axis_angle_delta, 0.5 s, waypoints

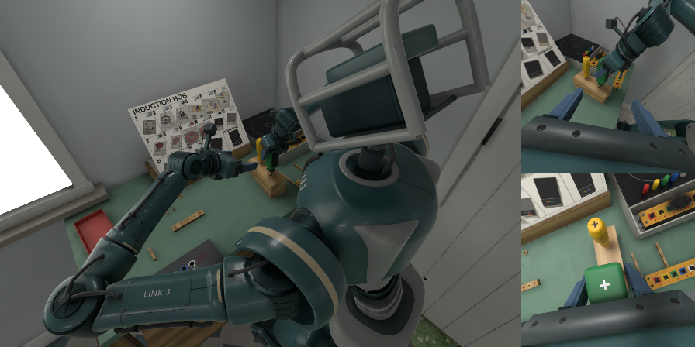R 417 -197 914, 44 -14 -89, -32 -95 -1, 58. L 376 -7 1024, 7 -86 -50, -100 -9 0, 86. Base. Camera -60 383 1488, 50 -55 -67, -75 -66 -3

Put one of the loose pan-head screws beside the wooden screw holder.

right position: 0.1 -0.4 7.4; rotation: 0.10 0.23 -0.97 1.1
left position: 0.0 0.0 0.0
base: 0.0 0.0 0.0
